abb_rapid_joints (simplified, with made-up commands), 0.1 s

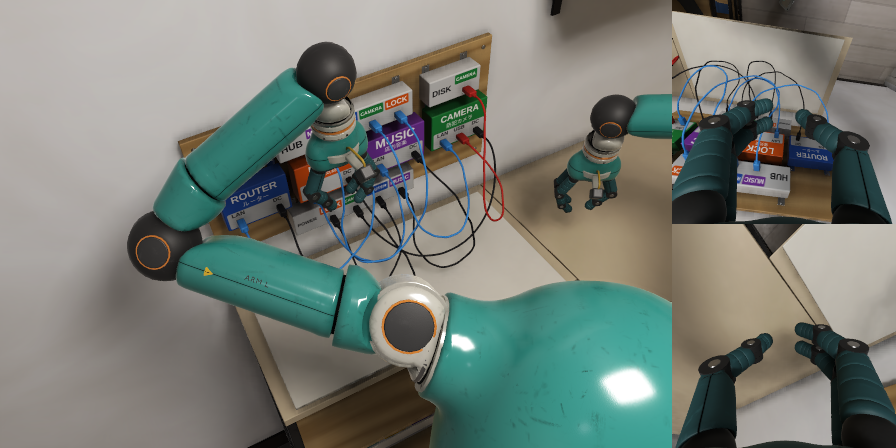R joints 117 53 -91 102 96 -73 -15, 506 -83 149, 14 3 -99, 3 100 3, 24, tips 0 -21 146, 12 20 147, -12 20 147. L joints 152 112 -81 129 131 -115 4, 258 338 390, 14 3 -99, -60 79 -6, 24, tips 0 22 146, 12 -20 147, -12 -20 147. Torso joints 441. Base. Camera -365 195 980, 68 18 -71, 14 -98 -11
T_ROB_R: MoveAbsJ [116.6,53.3,-90.9,102.2,96.1,-73.2,-15.0], v10, fine, tool0;
T_ROB_R: g_MoveTo 24.1;
T_ROB_R: Set_thumb [0.0,-21.4,145.5];
T_ROB_R: Set_index [11.5,19.9,146.6];
T_ROB_R: Set_middle [-11.5,19.7,146.6];
T_ROB_L: MoveAbsJ [152.3,112.1,-80.8,128.8,130.6,-115.4,3.8], v10, fine, tool0;
T_ROB_L: g_MoveTo 24.3;
T_ROB_L: Set_thumb [0.0,21.6,145.6];
T_ROB_L: Set_index [11.5,-20.0,146.6];
T_ROB_L: Set_middle [-11.5,-19.7,146.6];
Set_torso [441.4];
Set_base [0.0,0.0,0.0];

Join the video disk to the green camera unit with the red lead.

T_ROB_R: MoveAbsJ [116.9,53.4,-90.8,102.3,96.2,-73.4,-15.0], v20, fine, tool0;
T_ROB_R: g_MoveTo 23.8;
T_ROB_R: Set_thumb [0.0,-21.5,145.5];
T_ROB_R: Set_index [11.5,19.8,146.5];
T_ROB_R: Set_middle [-11.5,19.9,146.6];
T_ROB_L: MoveAbsJ [129.7,114.5,-56.2,128.9,133.2,-116.3,2.7], v1000, fine, tool0;
T_ROB_L: g_MoveTo 24.4;
T_ROB_L: Set_thumb [0.0,21.5,145.6];
T_ROB_L: Set_index [11.5,-20.6,146.7];
T_ROB_L: Set_middle [-11.5,-20.2,146.9];
Set_torso [440.5];
Set_base [0.1,0.1,0.0];
